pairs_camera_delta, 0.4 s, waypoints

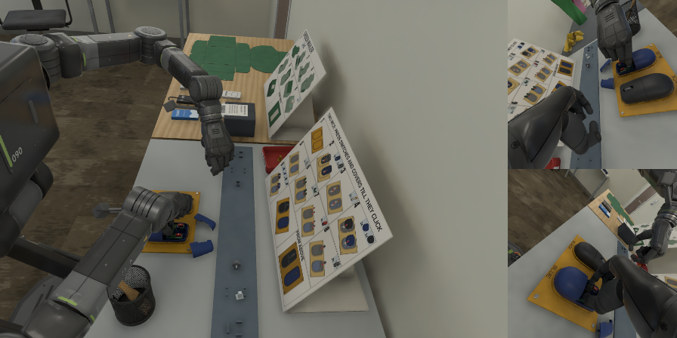R -207 140 823, 2 71 70, 0 -70 71, 8, tips 16 30 124, 16 62 126, 7 45 63, -10 43 56, -22 41 51. L -117 3 930, -8 76 65, -39 -62 68, 6, tips 17 -32 106, 18 -62 108, 7 -44 74, -10 -41 66, -22 -39 59. Base. Camera 1493, 7 -76 -65

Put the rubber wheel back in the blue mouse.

R: position x=+1 y=-11 z=-10 grip=+3 thumb thumb_x=+0 thumb_y=-2 thumb_z=+0 index index_x=-1 index_y=+1 index_z=+0 middle middle_x=+0 middle_y=+0 middle_z=+0 ring ring_x=+0 ring_y=+0 ring_z=+1 little little_x=+0 little_y=-1 little_z=+1 | L: position x=+0 y=+0 z=+0 grip=+1 thumb thumb_x=+0 thumb_y=+0 thumb_z=+1 index index_x=+0 index_y=+0 index_z=+0 middle middle_x=+0 middle_y=+0 middle_z=+0 ring ring_x=+0 ring_y=+0 ring_z=+0 little little_x=+1 little_y=+0 little_z=+0 | base forward=+0 left=+0 turn_left=+0.0
